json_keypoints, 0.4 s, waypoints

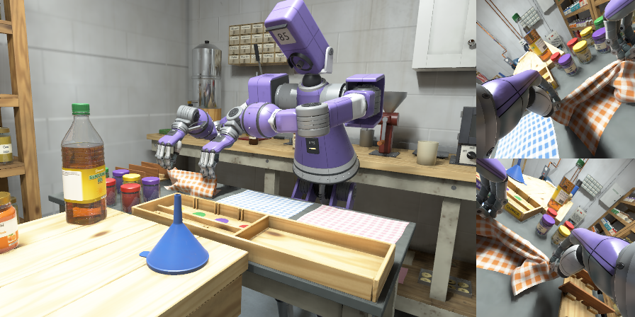R 458 -372 77, 14 2 -99, 98 10 14, 0, tips 15 44 122, 22 56 125, 4 55 123, -12 51 120. L 457 -191 75, 14 -2 -99, -99 8 -15, 0, tips 17 -49 121, 21 -61 125, 4 -55 124, -13 -56 122. Base. Camera 1318 491 333, -82 -54 -18, -56 83 3
{"right": {"points": [441.3, -373.5, 195.8, 448.6, -372.6, 75.6, 468.3, -370.7, 78.5], "thumb": [15.2, 44.0, 121.7], "index": [21.7, 56.0, 124.8], "middle": [4.1, 55.4, 123.4], "ring": [-12.0, 51.5, 120.4]}, "left": {"points": [439.8, -189.4, 193.4, 447.3, -190.7, 73.2, 467.0, -192.2, 76.1], "thumb": [16.7, -48.8, 120.7], "index": [21.2, -61.1, 124.8], "middle": [3.8, -55.2, 124.5], "ring": [-13.0, -55.6, 121.8]}, "base": [0.0, 0.0, 0.000]}

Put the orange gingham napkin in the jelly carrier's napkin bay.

{"right": {"points": [412.6, -374.1, 184.3, 424.6, -373.1, 64.5, 444.2, -371.2, 68.1], "thumb": [17.3, 55.2, 116.8], "index": [20.2, 46.6, 121.3], "middle": [4.2, 53.4, 122.4], "ring": [-12.0, 51.4, 120.4]}, "left": {"points": [410.5, -190.1, 182.7, 422.6, -191.1, 62.9, 442.2, -192.6, 66.6], "thumb": [17.4, -57.8, 116.7], "index": [20.5, -52.3, 121.8], "middle": [4.1, -51.3, 122.7]}, "base": [0.0, 0.1, 0.000]}
